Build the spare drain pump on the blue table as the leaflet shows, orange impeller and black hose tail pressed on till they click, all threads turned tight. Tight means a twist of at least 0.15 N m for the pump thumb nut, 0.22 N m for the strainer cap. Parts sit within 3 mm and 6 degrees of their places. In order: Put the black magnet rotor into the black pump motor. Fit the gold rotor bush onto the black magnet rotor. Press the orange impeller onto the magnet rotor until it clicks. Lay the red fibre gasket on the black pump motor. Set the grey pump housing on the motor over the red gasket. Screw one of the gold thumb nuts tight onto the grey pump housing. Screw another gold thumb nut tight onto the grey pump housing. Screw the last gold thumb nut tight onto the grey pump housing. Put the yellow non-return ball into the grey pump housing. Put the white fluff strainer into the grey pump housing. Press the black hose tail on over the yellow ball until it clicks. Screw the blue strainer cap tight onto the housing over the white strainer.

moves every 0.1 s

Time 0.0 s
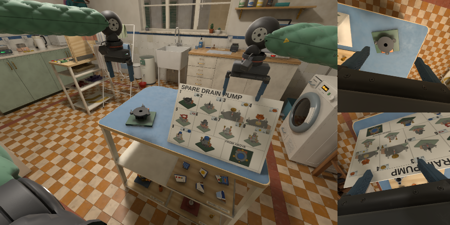C535 R571566370500600500409500542110e664528286 L443561405500600500409500542110e346498323 E525535

R501499498 L500498498
E509501
E533504
R500498499 E566507
E598511
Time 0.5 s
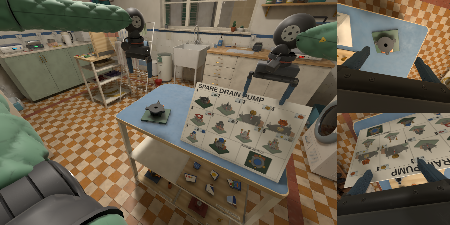C536 R594565356500600500417500556110e671528257 L474560412500600500418500557110e364497348 E535536

E622514
E634516
E631515
E614513
E585509
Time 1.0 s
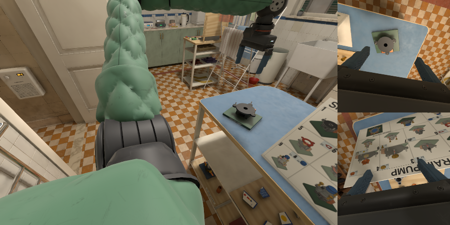C541 R653564272500600500471500596110e651526146 L594559390500600500471500596110e468496408 E573541

hold
hold
hold
hold
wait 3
E496500
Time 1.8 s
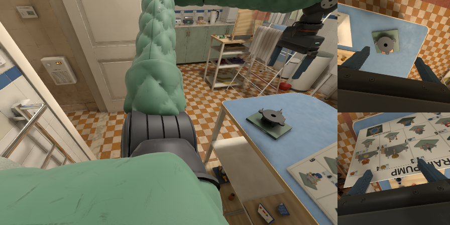C541 R657563254500600500482500598110e641526129 L612558379500600500482500598110e489496411 E580541

E478498
E448495
E414491
E386488
E368486
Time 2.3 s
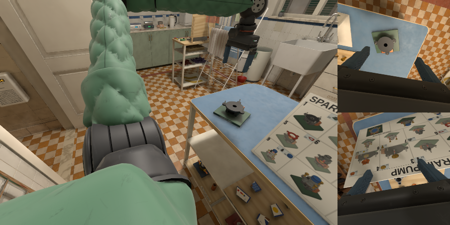C539 R642564300500600500453500588110e665526177 L561559405500600500453500588110e434496398 E562539

E367486
E379487
E406490
E442494
hold
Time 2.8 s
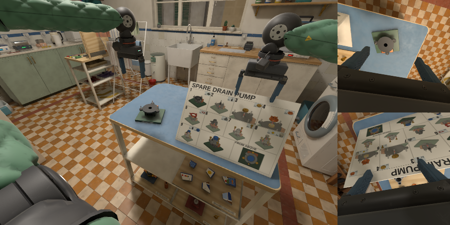C536 R578565366500600500411500546110e666528278 L452560408500600500411500546110e351497331 E528536

hold
hold
hold
hold
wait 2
B499505498
